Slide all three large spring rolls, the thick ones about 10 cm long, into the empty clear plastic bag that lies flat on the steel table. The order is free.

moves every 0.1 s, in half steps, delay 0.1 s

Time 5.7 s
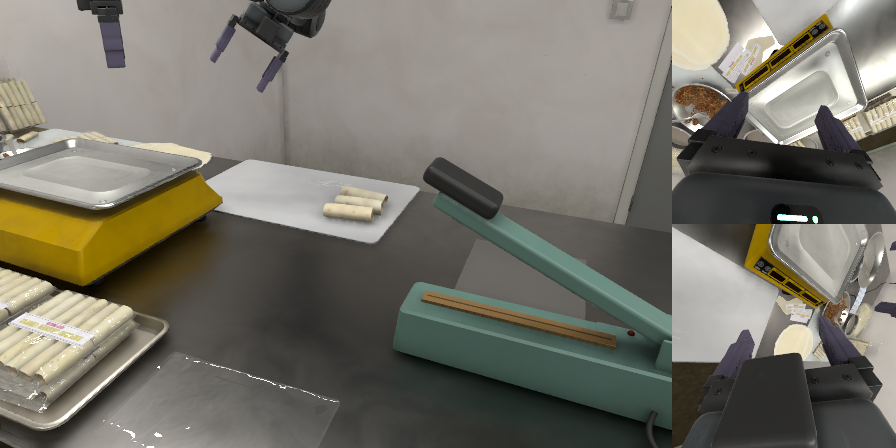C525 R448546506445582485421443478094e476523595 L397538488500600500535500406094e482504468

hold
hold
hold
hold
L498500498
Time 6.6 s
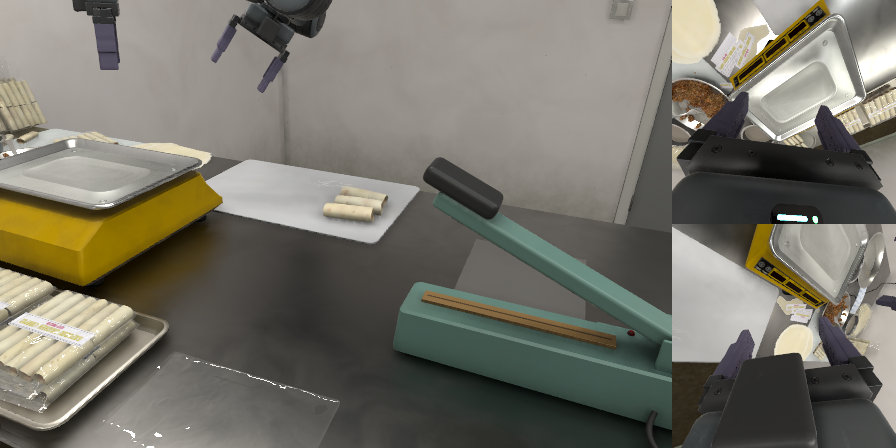C525 R448546506445582485421443478094e476523594 L395539484495600494534496406094e482504466

L448504426471512525500
L442502415466516528500
L438500406463522531500
L434498401461526531500e507492416
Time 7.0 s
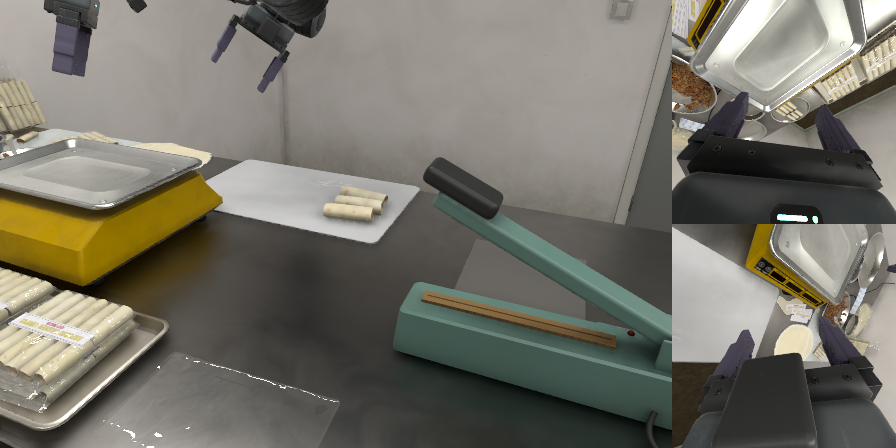C525 R448546506445582485421443478094e476523594 L382540466474593472526479406094e481503455

L437498399461532529500e509486406
L443502399464536525500e511480404
L455512399467540520500e518476404
L472522398473542513500e524470401
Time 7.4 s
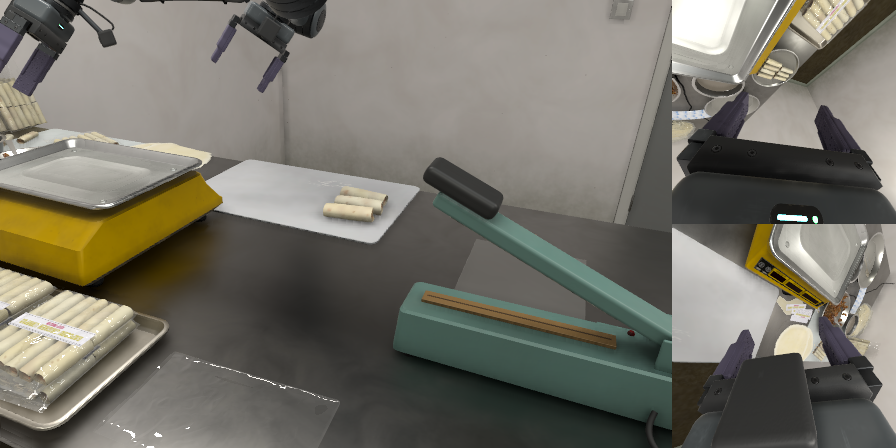C525 R448546506445582485421443478094e476523594 L369540444448574458509455411094e481500436

L493536394476544505500e529462398
L516550389482542496500e535456399
L542560384489540485500e540450404
L569562379497536477500e543444407
